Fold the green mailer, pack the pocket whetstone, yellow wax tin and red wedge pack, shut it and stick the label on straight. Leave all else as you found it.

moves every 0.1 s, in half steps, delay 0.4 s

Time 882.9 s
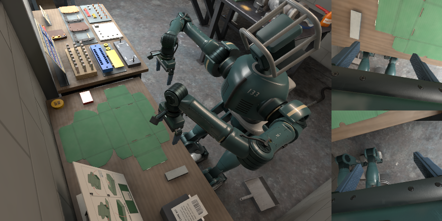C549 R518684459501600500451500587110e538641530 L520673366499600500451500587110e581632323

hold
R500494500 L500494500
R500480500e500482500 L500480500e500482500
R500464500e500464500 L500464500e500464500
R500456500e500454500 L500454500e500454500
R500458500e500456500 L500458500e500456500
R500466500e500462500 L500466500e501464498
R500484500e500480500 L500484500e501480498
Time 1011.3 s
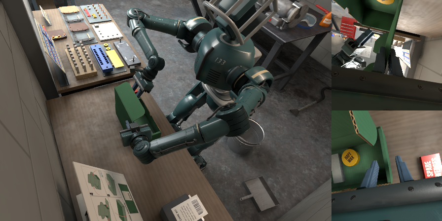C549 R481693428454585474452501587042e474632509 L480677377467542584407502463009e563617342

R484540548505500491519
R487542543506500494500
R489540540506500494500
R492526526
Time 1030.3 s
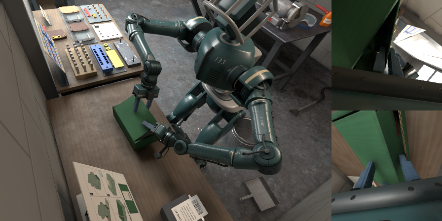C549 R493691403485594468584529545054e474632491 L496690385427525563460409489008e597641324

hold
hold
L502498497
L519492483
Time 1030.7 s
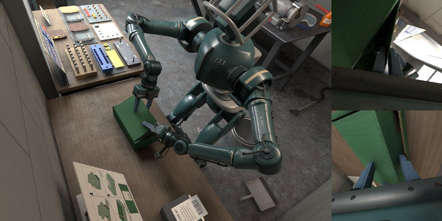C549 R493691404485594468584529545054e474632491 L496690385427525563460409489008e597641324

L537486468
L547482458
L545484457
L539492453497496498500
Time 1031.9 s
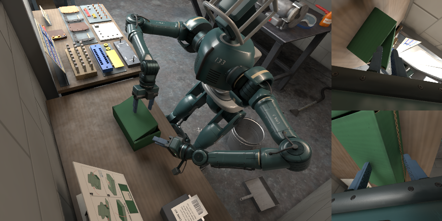C549 R495692405496596473585518550072e474633491 L509691363421538548454411494019e615632324

R505526503508500491500 L506498437481470489505e517496503
R504516500504500498500 L513450454485472498500e549504507
R503506499 L521414471490474506504e571514513
R502492501 L521394480492476509500e576524516
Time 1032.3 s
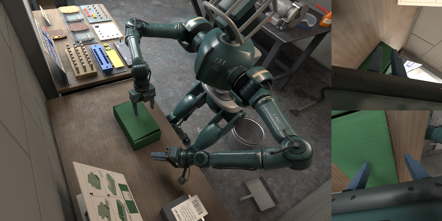C549 R497695406518597486584493553076e475637489 L508699347418552523446416498019e616630325

R503476499 L521390480495478509504e566534517
R503452499 L523390481495478509500e554532515
R499434502 L525388480494478510503
R490422517 L524390479494478510500
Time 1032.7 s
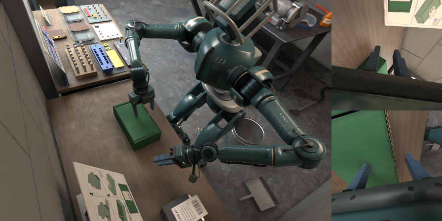C549 R498697406519597488584490553076e475639487 L511686338415553500447416495028e625631326

R481418533499498502488 L522396482494480510500
R470438552494490510500 L513438489497486505500
R460458565489480519483 L505476496
R452470579490478522500
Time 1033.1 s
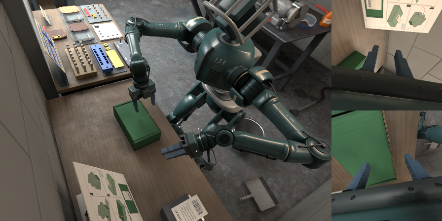C549 R498686407520597488584490553075e475635488 L516663334413547484454412490035e637637330

R448470586491480520490
R447472592493480521500e514492607
R448472590493480521490
R449472588491480520500
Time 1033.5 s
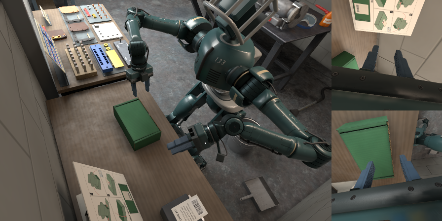C549 R491674419512598484579501561054e474629499 L519651333413544477458410488035e640637331

R446470589491480520490
R448472590491480520500
R449472588492480523490
R449472588493480521500
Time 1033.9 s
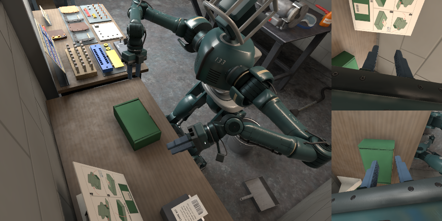C549 R480668438499598478568517572036e477627521 L519651333413544477458410488035e640637331

R449470588491480520482
R449470588491480520500
R453472582494482519500
R470484552496488511500
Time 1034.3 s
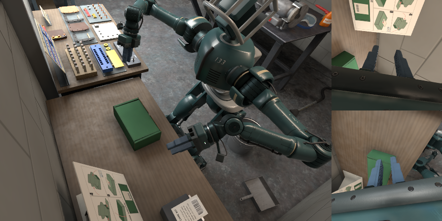C549 R470662454489595470555530578018e486631542 L519651333413544477458410488035e640637331

hold
R500500500
R501500498
B500499501
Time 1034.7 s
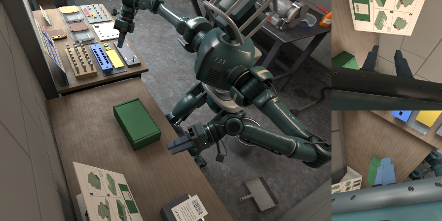C549 R458655474480590461536544582000e499634558 L519651333413544477458410488035e640637331

B494495506
B485488515
B474479525
B466472532
